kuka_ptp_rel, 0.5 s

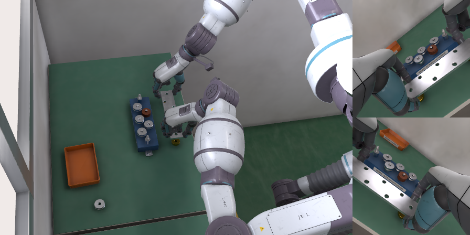R joints 14 112 0 130 56 -34 61, 608 -381 59, 1 1 -100, 99 15 1, 23, tips 21 28 153, 22 87 154, 8 56 78. L joints 112 12 -87 117 41 -100 93, 601 -195 59, 3 0 -100, -100 9 -3, 23, tips 22 -29 153, 22 -88 155, 9 -56 78. Torso joints 332. Camera 806 627 1265, -14 -59 -80, -99 16 6

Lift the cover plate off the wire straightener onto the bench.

R: PTP_REL {A1 -5.26, A2 -2.11, A3 2.86, A4 -0.61, A5 -4.66, A6 -0.54, A7 2.01}
R: GRIP(8.2)
R: SET_thumb({thumb_x -0.7, thumb_y -9.8, thumb_z 2.9})
R: SET_index({index_x -1.1, index_y 8.8, index_z 2.9})
L: PTP_REL {A1 -1.54, A2 0.15, A3 -2.01, A4 -0.50, A5 -2.31, A6 1.45, A7 0.64}
L: GRIP(7.4)
L: SET_thumb({thumb_x -0.8, thumb_y 9.0, thumb_z 2.4})
L: SET_index({index_x -1.4, index_y -9.1, index_z 2.0})
SET_torso({t1 -0.9})
